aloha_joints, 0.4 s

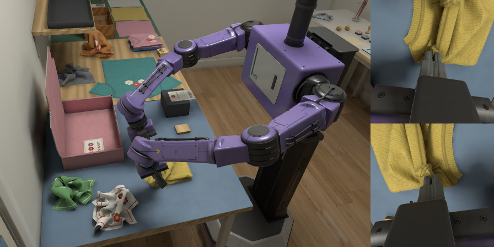R joints 79 4 86 46 -42 -97 -19, 559 15 46, -28 27 -92, 96 -2 -30, 2. L joints 87 25 71 60 -31 -93 -33, 561 133 46, -29 -26 -92, -95 2 30, 3. Torso joints 731. Base. Camera 750 825 896, -28 -71 -64, -95 31 7
[1.523, 0.435, 1.231, 1.056, -0.545, -1.618, -0.573, 0.03, 1.372, 0.078, 1.500, 0.799, -0.737, -1.698, -0.332, 0.02, 0.731, 0.000, 0.000, 0.000]

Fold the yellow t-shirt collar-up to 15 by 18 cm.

[1.517, 0.427, 1.230, 1.041, -0.549, -1.613, -0.581, 0.05, 1.368, 0.068, 1.497, 0.779, -0.740, -1.694, -0.343, 0.00, 0.731, 0.000, 0.000, 0.000]
